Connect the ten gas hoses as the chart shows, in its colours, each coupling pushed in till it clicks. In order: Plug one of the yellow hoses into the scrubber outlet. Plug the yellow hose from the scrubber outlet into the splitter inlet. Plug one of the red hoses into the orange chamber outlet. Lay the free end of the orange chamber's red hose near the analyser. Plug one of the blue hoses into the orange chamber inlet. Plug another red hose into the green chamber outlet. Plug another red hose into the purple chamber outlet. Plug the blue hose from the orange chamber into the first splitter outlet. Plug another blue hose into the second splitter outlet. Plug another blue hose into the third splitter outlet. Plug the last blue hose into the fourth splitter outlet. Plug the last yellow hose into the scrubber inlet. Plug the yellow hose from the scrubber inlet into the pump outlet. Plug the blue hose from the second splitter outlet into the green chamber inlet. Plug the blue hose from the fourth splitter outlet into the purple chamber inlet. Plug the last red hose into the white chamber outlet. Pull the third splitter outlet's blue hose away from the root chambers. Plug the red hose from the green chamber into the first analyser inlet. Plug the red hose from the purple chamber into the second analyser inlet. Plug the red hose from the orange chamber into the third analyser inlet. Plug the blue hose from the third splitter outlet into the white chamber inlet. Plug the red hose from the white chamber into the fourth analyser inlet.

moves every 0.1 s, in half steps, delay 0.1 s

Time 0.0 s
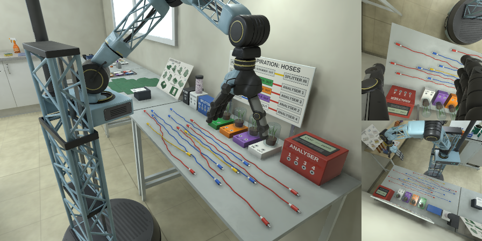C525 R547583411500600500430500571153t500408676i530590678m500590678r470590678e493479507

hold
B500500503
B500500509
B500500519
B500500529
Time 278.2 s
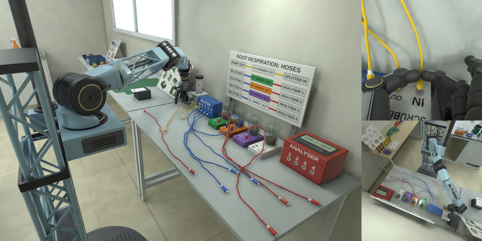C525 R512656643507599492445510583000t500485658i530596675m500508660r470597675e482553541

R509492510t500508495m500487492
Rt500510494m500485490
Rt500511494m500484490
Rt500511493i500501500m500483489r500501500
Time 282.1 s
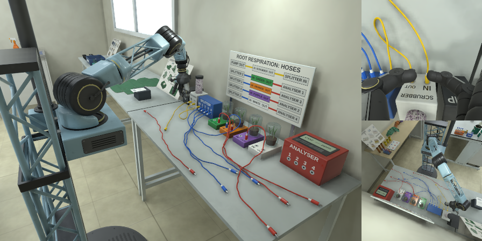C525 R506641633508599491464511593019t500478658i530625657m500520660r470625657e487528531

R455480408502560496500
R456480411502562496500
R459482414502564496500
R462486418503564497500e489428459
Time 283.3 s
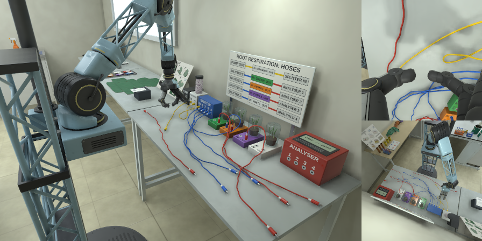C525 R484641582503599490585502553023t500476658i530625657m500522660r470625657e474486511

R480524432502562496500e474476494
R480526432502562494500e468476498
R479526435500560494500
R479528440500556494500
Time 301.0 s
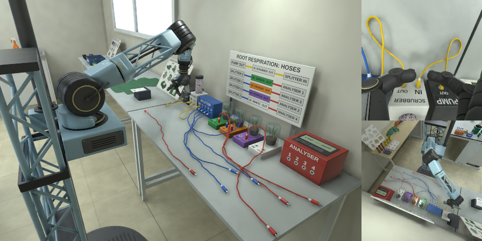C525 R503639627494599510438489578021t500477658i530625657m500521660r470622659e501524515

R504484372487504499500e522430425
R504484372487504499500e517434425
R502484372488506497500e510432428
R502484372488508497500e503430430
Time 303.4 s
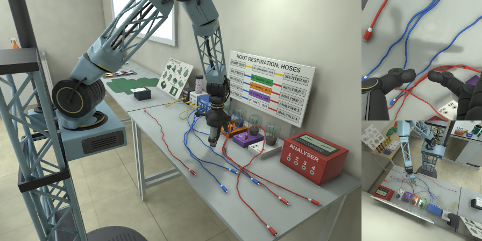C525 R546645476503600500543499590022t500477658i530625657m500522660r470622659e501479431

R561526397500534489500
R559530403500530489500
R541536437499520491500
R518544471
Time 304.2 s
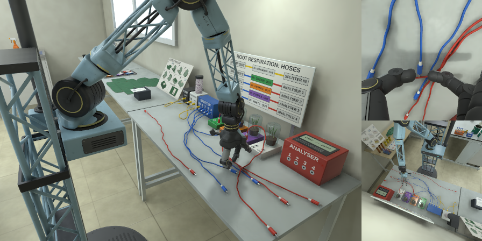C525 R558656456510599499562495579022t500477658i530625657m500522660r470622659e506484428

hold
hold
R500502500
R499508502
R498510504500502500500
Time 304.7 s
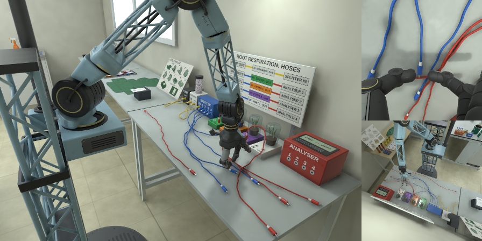C525 R558656457510599499562495578022t500477658i530625657m500522660r470622659e507485429

R498510504
R497510503500502500500
R497510503500502500500
R498510504
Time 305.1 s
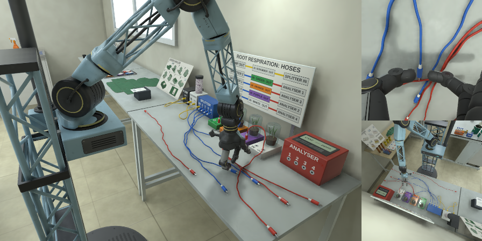C525 R558659457510600499563495578022t500477658i530625657m500522660r470622659e508486431

R499510502500502500500
R497510501
R497510501
R497512501
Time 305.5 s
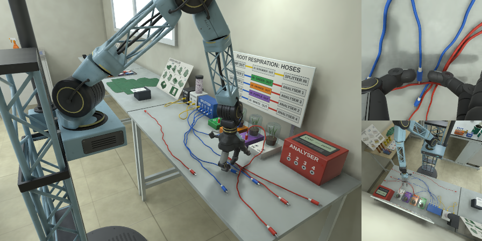C525 R557661458510600499564495577022t500477658i530625657m500522660r470622659e509487432

R500512500
R500510500
R500508500
R500506500
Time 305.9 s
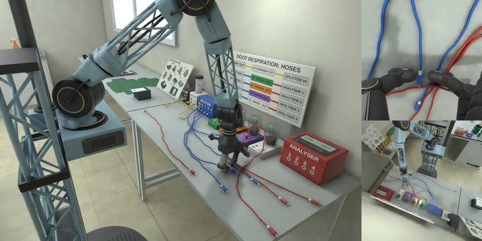C525 R557663458510600499564495577022t500477658i530625657m500522660r470622659e510489434

R500506500
R500506500
R499506502
R500504500
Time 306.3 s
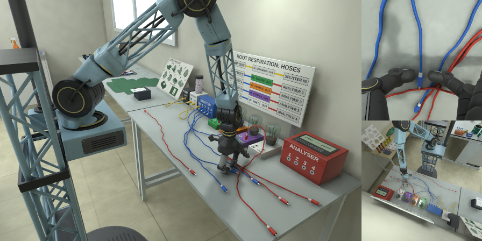C525 R557665458510600499564495577022t500477658i530625657m500521660r470622659e511490434

R500506500
R500506500
R500506500
R500500500
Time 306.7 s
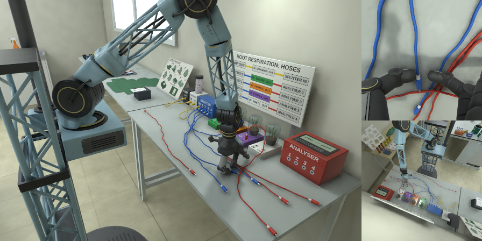C525 R557666458510600499564495577022t500477657i530625657m500521660r470622659e512490435

hold
hold
hold
hold
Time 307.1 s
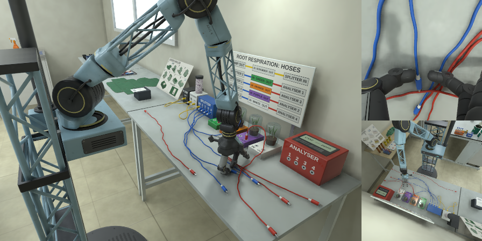C525 R557666458510600499564495577022t500477658i530625657m500521660r470622659e512490435

hold
R499500497500496500500
R497500497500490500500
R495500496501488498500t500499501
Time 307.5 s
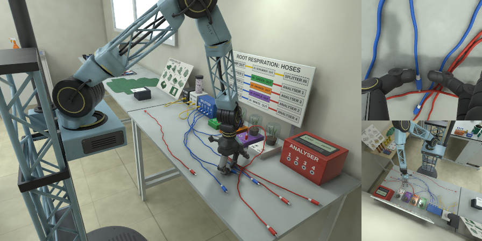C525 R557666458510600499562495578022t500477658i530625657m500521660r470622659e512490434

R495500496501488498500
hold
hold
R500500500
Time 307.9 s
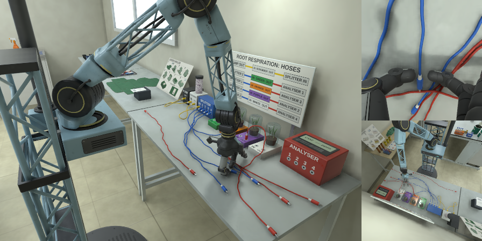C525 R557665457511599500557494582022t500476658i530625657m500522660r470622659e511490434

Rt500503500m500497500r500503498
Rt500505500m500495500
hold
Rt500504500m500495500
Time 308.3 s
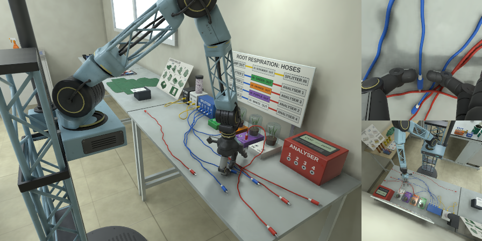C525 R557666457511599500557494582015t500480658i530625657m500518660r470624657e511490433

Rt500503500m500495500
Rt500503500m500495500
Rt500504500m500495500
Rt500504500m500495500
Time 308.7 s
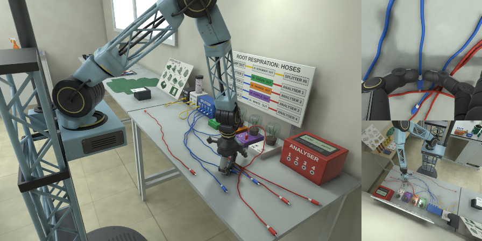C525 R557665457511599500557494582006t500483658i530625657m500512660r470625657e511490433

Rt500504500m500495500
Rt500504500m500496500
R500498500t500502498m500496498r500500501
R500496500t500503498i500497502m500494497r500496503
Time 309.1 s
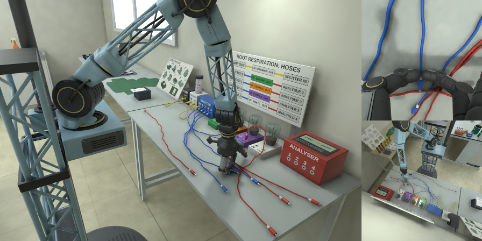C525 R557665457511599500557494582000t500486659i530625657m500509661r470625657e511490433

R497494503t500504497i500496503r500494505
R488496508i500496503m500494497r500496504
R479498515i500493505r500501500
R471498518t500503498i500494505r500502499
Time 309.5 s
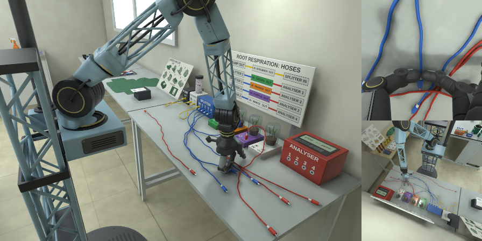C525 R554665459511599500557494582000t500486658i530619661m500509660r470617663e510488436

R473492519i500494505
R476486516i500495504r500498501
R485476509i500494504
R494468504
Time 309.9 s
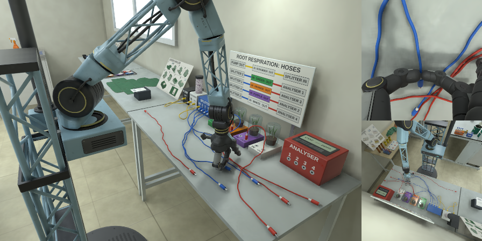C525 R550662462511599500557494582000t500486658i530612667m500508660r470613667e507485440

R498472499499500502500t500504498i500495503m500493496r500502499
R500486500i500494504r500502499
Rt500505497i500493504m500492495r500501499
Ri500492504m500491495r500498502
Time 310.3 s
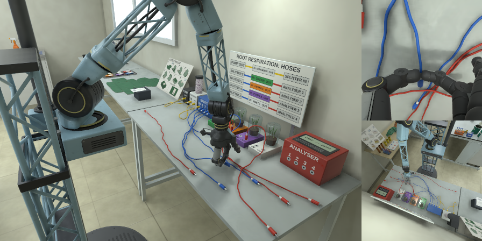C525 R549658462510599499557495582000t500486658i530606671m500508660r470612667e505482437

Rt500506497i500493504r500497502
R499498502i500493503r500498501
R494492515509510499500i500495503r500497502
R485482533522522500500i500496502r500496502
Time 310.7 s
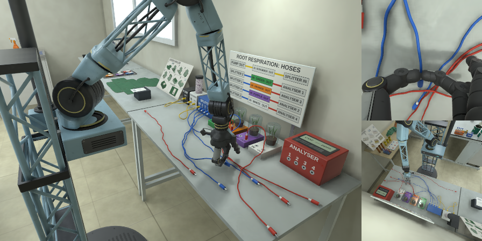C525 R549657463510599501559493580000t500486658i530597675m500508660r470608670e505482436

R477472547532534502500m500490494r500496502
R472466560540540503500r500497502
R468462569544546503500t500507496m500488493r500495502
R466460575545548501500t500509495m500486491
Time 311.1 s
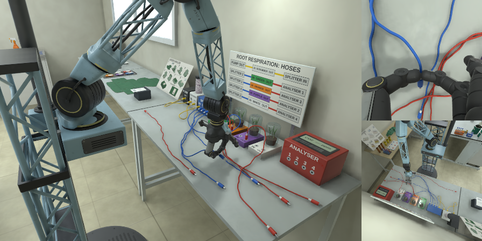C525 R543651476513596523579476556000t500486658i530595676m500508660r470604672e501479424

R462460577543548500500m500485490r500497501
R460460583543548500500t500510494m500484490r500495502
R458456587546548499500i500501500m500483489
R457454590546548497500t500511494i500501499m500482489r500497501e496494516
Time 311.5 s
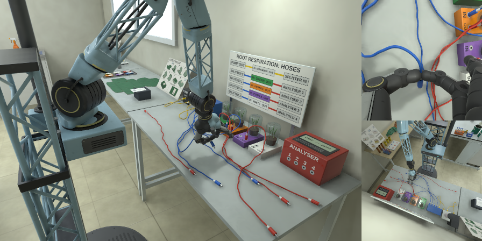C525 R536642494526586545592464516000t500487658i530596676m500508660r470597675e497476422

R457454597545548495500t500511493m500482488e506500539
R457456606546546493500t500512493m500481488r500499500
R469462608544546492500i500499500r500499501
R482468609545544490500i500499501
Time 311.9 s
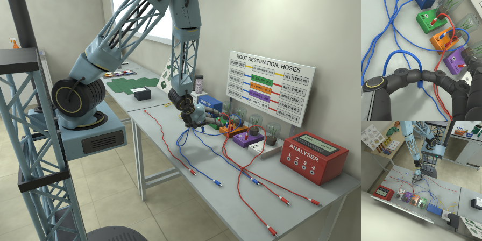C525 R528632515547568557588462473000t500487658i530596675m500508660r470596675e500478432

R495476613544542488500r500499501
R506484608542542487500
R513490602540540486500
R513492600539540483500i500499500r500499500
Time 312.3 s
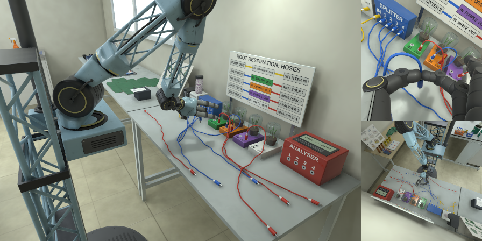C525 R530627537568547556572469438000t500487658i530595676m500508660r470595676e514495450

R513494596538540481500
R512494593537540478500
R512496589536540476500
R514500583537542474500
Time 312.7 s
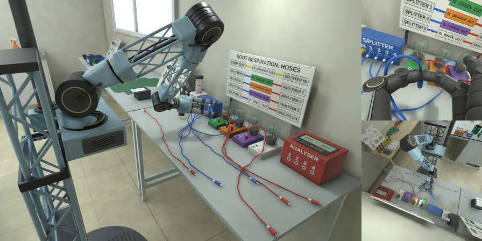C525 R533625556587523543547481414000t500487658i530594676m500508660r470594676e523519474

R518508578535542473500
R529522566525532480500
R538534550513518488500
R546542531507506494500
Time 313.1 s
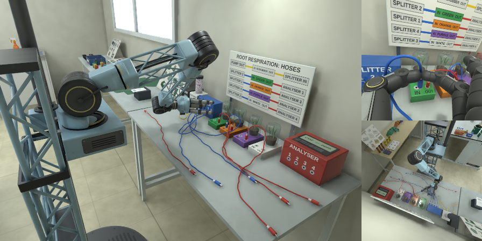C525 R540629570597504524524492403000t500487658i530594676m500508660r470594676e522541492

R548548520
R552550515
R553544513
R549534511
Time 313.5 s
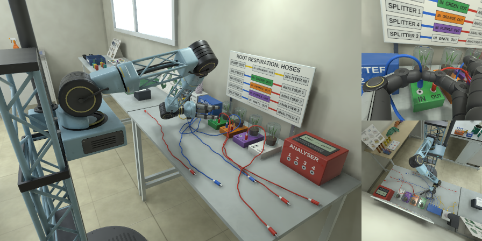C525 R550639573597503524524493403000t500487658i530594676m500508660r470594676e523549494

R543524511
R527514507
hold
Rt500511493m500482488
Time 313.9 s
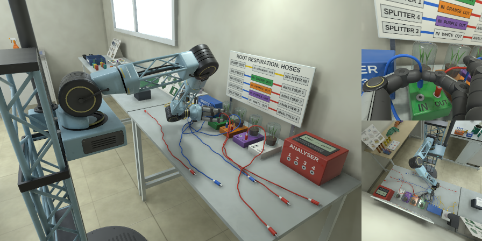C525 R556642575597503524524493403000t500487658i530594676m500508660r470594676e524551493

Rt500508495i500499501m500487492r500499501
Rt500506497m500490495
R497502497
R493502497m500490494
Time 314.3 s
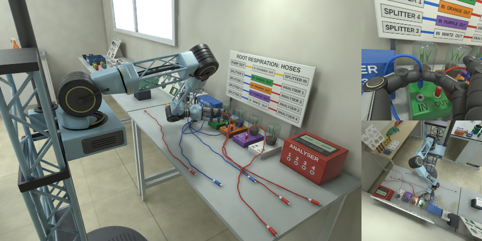C525 R556642575597503524524493403000t500486659i530594677m500508661r470594677e524551493

R491504496i500501499r500501499
R491506496
R491506496
R493506497
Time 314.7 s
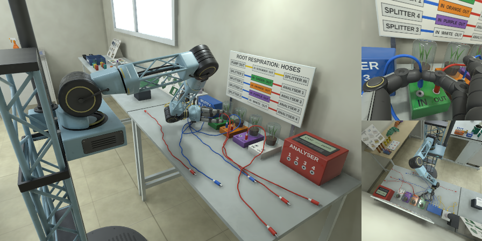C525 R554643574597503524524493403000t500486659i530594676m500508661r470594676e524552493

R496506498
R501508498
R504508500
R506508500
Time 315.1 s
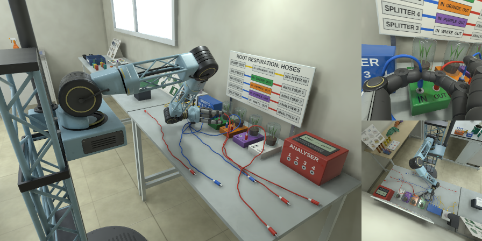C525 R554645574597503524524493403000t500486659i530595676m500508661r470594676e524553494

R508506501
R498500499t500507496m500489494
R496500498m500488493
hold
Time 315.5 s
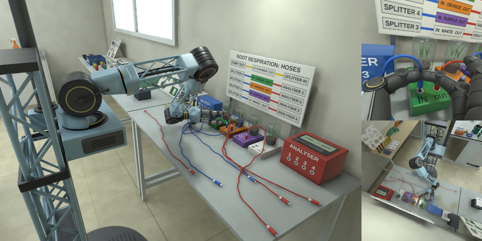C525 R554645574597503524524493403000t500486659i530595676m500508661r470594676e524553494

hold
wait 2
Rt500506496m500490494
R503502499
hold
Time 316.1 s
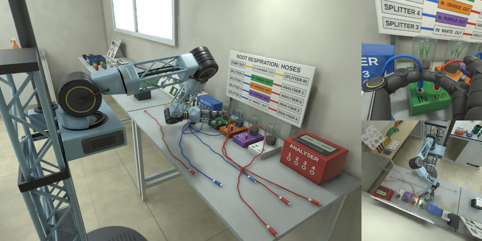C525 R555645574597503524524493403000t500486659i530595676m500508661r470594676e524553494

R504504500t500507496m500489494
R504508502t500508495m500487492
R500500500t500509494m500485491
R496500498t500510494m500484490
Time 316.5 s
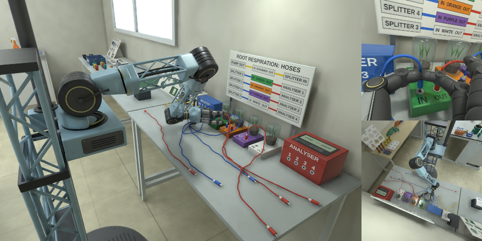C525 R555645574597503524524493403000t500486659i530595676m500508661r470594676e524553494

hold
hold
hold
hold
R503504497
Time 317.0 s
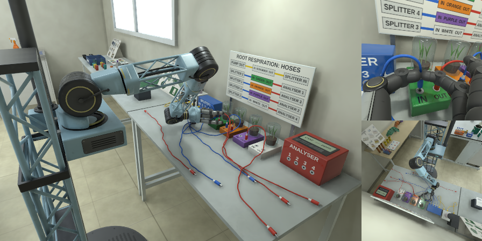C525 R555645574597503524524493403000t500486659i530595676m500508661r470594676e524553494

R505508493t500512493m500482488
R505512493t500513492m500480487
R503516497
hold
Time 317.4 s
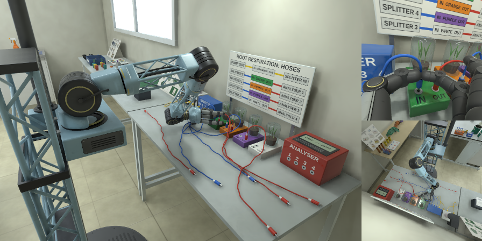C525 R555645573597503524524493403000t500487659i530595676m500508661r470594676e524554493

hold
hold
R501506498
R500498500
R500490500
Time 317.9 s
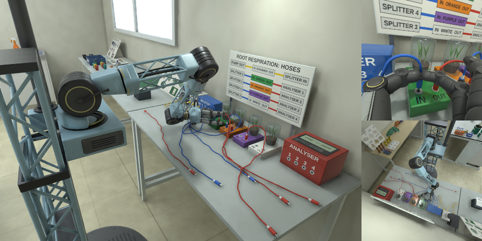C525 R555645573597503524524493403000t500487659i530595676m500508661r470594676e524553493

R500482500
hold
hold
hold
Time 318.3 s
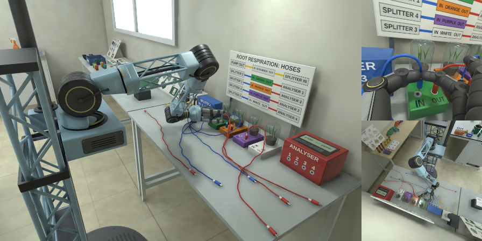C525 R555643573597503524524493403000t500487659i530595676m500508661r470594676e524551493

hold
hold
R496502500
R493506501
R494508500
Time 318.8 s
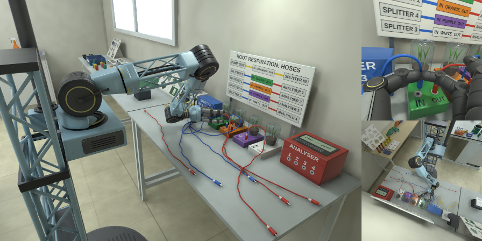C525 R555643573597503524524493403000t500487659i530595676m500508661r470594676e524552493

R498508499
R502508501
R504508502
R506508500
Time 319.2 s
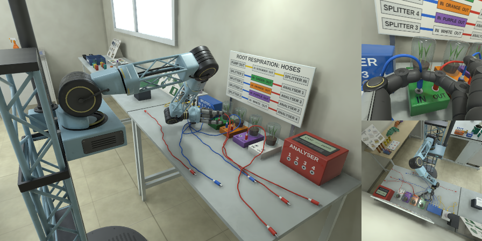C525 R555645573597503524524493403000t500487659i530595676m500508661r470594676e524553494

R506506500
R498498499
R496498498t500511493i500501500m500483489r500501500
Rt500509494i500503499m500485491r500503499
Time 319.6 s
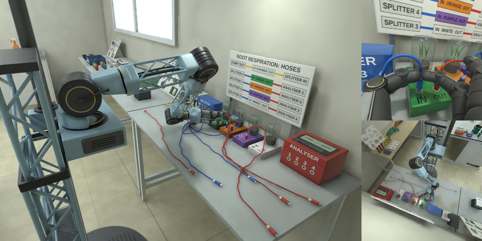C525 R555645574597503524524493403000t500487659i530595676m500508661r470595676e524553494

Rt500510494i500505498r500505498
Rm500484490
Rt500511493m500483489
Rm500482489
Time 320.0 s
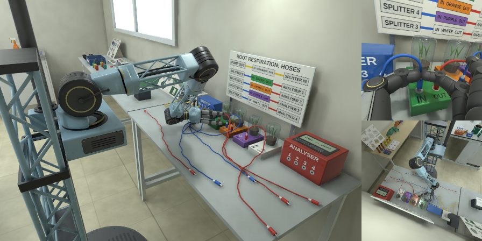C525 R555646573597503524524493403000t500487659i530599674m500508661r470599674e524553494

R502502501i500499500m500482488r500499500
R504504500t500512492m500481487
R504506500i500498501r500498501
R504508500t500513492i500498501m500480487r500498501
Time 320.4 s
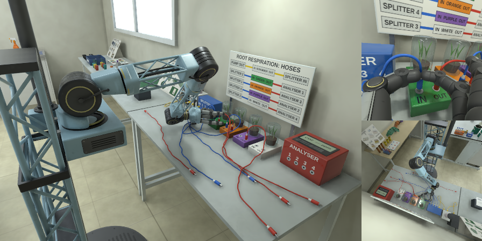C525 R555646573597503524524493403000t500487659i530598674m500508661r470598675e524554494

R500500500t500511493m500483489
Rt500509495i500501500m500486492r500501500
Rt500506496i500505498m500490494r500505498
Rt500504497i500509495m500493496r500509495
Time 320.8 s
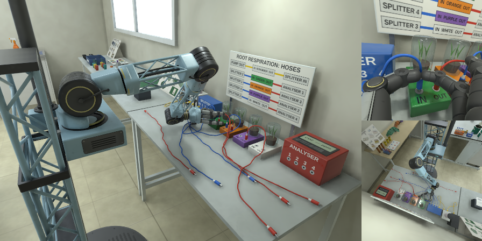C525 R555646573597503524524493403000t500487659i530599674m500508661r470599675e524553494

Ri500511494r500511494
Ri500511494r500511493
R500502500i500508495r500508495
R499504497
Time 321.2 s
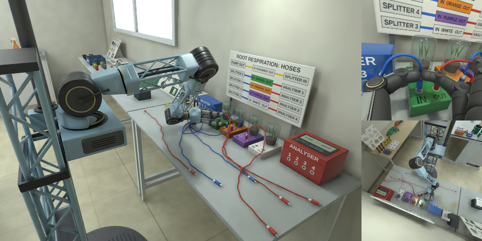C525 R555646574597503524524493403000t500486659i530612667m500508661r470611667e524554494

R497508497i500505496r500503498
R497512497i500503498r500503498
R499514497
Rt500506497i500499501m500492496r500499500
